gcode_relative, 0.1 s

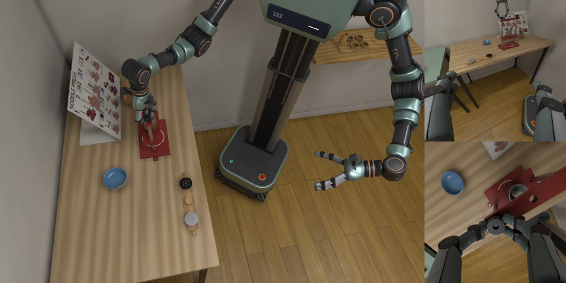R 587 -364 272, 1 0 -100, -99 -16 -1, 24, tips 0 -21 145, 12 20 146, -12 19 147. L 444 301 255, 29 -86 -41, -96 -27 -11, 126, tips 0 75 145, 12 -74 147, -12 -74 147. Base. Camera 1066 151 1152, -49 -23 -84, -49 87 5

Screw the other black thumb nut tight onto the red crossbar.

T1 G91 G1 X-0.8 Y0.2 Z0.2 A0.0 B-0.2 C11.3 S28.8
